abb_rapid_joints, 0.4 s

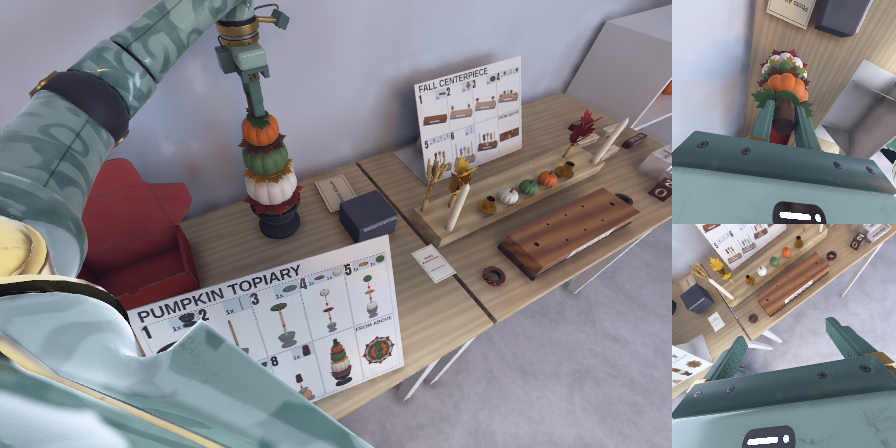R joints 89 61 -76 84 -104 72 -34, 599 -346 1209, 53 36 -76, 57 -82 0, 110. L joints 71 56 -44 68 121 -139 -151, 506 497 1145, 1 0 -100, -47 -88 0, 27. Torso joints 443. Base. Head 33 50. Camera 100 42 1476, 54 35 -77, 54 -84 0
T_ROB_R: MoveAbsJ [89.2,61.4,-76.2,84.1,-103.9,71.7,-33.9], vmax, fine, tool0;
T_ROB_R: g_MoveTo 109.9;
T_ROB_L: MoveAbsJ [70.7,55.6,-44.4,68.1,120.6,-138.9,-151.5], vmax, fine, tool0;
T_ROB_L: g_MoveTo 27.4;
Set_torso [443.1];
Set_base [0.0,0.0,0.0];
Set_head [33.0,49.9];

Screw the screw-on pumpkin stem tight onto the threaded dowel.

T_ROB_R: MoveAbsJ [89.1,61.4,-76.2,84.1,-104.0,71.6,-33.8], vmax, fine, tool0;
T_ROB_R: g_MoveTo 109.6;
T_ROB_L: MoveAbsJ [72.6,56.6,-48.2,68.2,121.2,-136.7,-134.4], vmax, fine, tool0;
T_ROB_L: g_MoveTo 38.4;
Set_base [0.0,0.1,0.0];
